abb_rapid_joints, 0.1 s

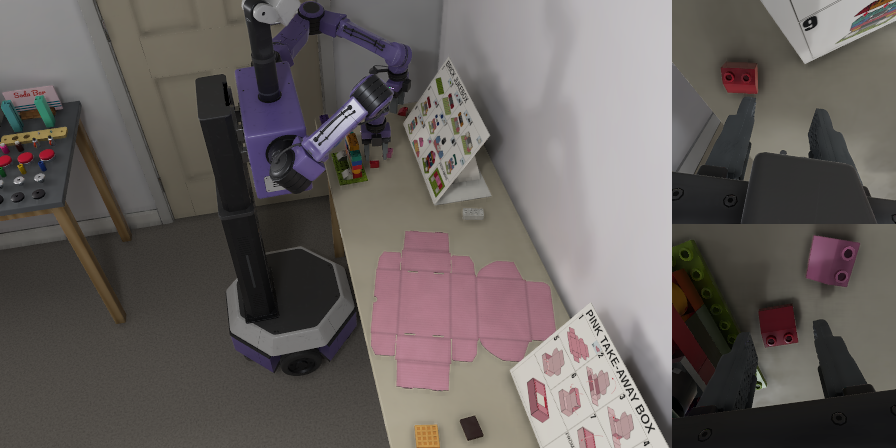R joints 128 -7 49 104 116 53 -16, 374 53 46, 0 -1 -100, 99 -15 0, 48. L joints 102 57 69 102 -58 -93 32, 506 273 67, 0 0 -100, -63 -78 0, 47. Torso joints 681. Base. Camera 2 -1501 1479, 9 66 -74, 98 -20 -5
T_ROB_R: MoveAbsJ [128.2,-7.2,49.0,104.2,115.9,53.0,-16.3], vmax, fine, tool0;
T_ROB_R: g_MoveTo 48.4;
T_ROB_L: MoveAbsJ [102.1,57.5,68.9,102.3,-57.8,-93.3,32.1], vmax, fine, tool0;
T_ROB_L: g_MoveTo 47.5;
Set_torso [680.9];
Set_base [0.0,0.0,0.0];

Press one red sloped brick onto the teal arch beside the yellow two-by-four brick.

T_ROB_R: MoveAbsJ [128.1,-7.3,49.2,104.0,115.9,52.8,-16.1], vmax, fine, tool0;
T_ROB_L: MoveAbsJ [99.7,55.6,68.0,93.7,-58.9,-90.0,31.0], vmax, fine, tool0;
